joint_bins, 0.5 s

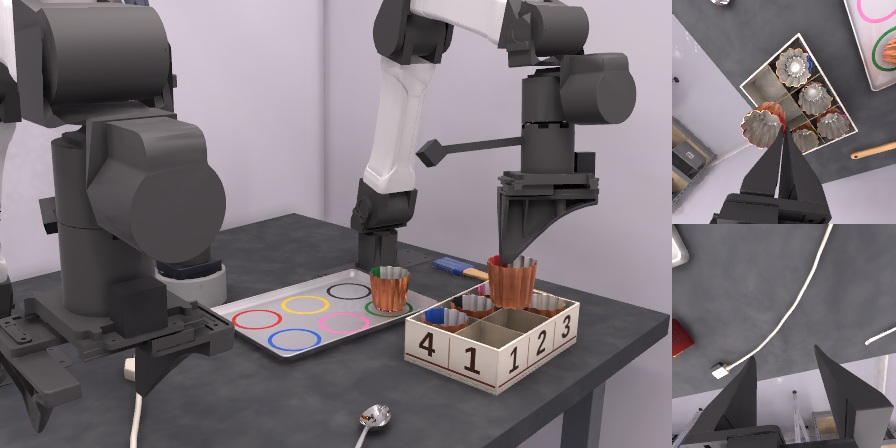R joints 2 26 72 83 91 0, 398 -294 121, -3 -1 -100, -3 100 -1, 75. L joints 10 13 89 70 87 59, 388 192 127, 13 -8 -99, -74 66 -15, 4. Camera 878 -463 386, -74 61 -27, 64 77 0

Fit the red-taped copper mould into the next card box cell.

128 128 128 128 128 128 255 147 144 117 132 132 145 0
